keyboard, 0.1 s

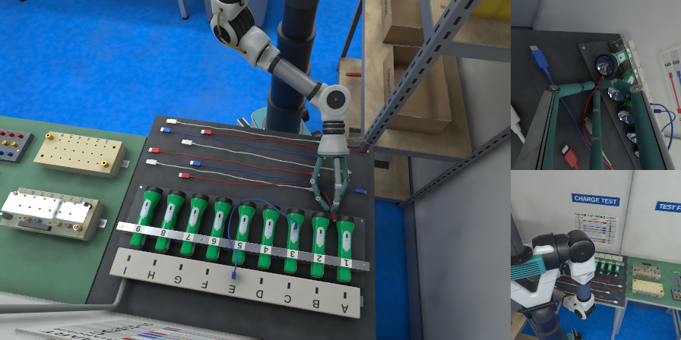R 212 781 246, 1 53 -85, -86 -42 -28, 8, tips 0 -9 199, 10 6 200, -9 7 199. Base. Camera 1594, 0 91 42, 100 0 0

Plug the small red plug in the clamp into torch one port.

> x8 thumb 0 1 0 index 2 1 0
